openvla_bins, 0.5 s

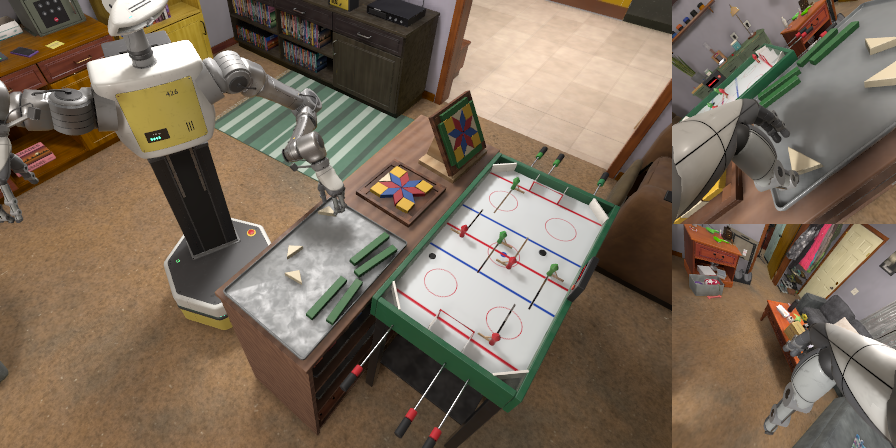R -734 -62 947, 0 63 77, 5 77 -63, 104, tips 9 -10 133, 25 112 135, 7 113 135, -11 113 131. L -19 -67 1453, 1 65 76, -69 -55 47, 55, tips 13 -15 134, 26 -86 135, 7 -87 135, -11 -44 71. Base. Camera 1129, 0 -64 -77

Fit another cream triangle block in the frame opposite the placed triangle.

128 128 128 128 128 128 255 128 128 128 128 128 128 128 128 128 128 128 128 129 128 129 128 128 128 136 128 128 128 128 128 128 128 128 128 128 128 128 128 128 128
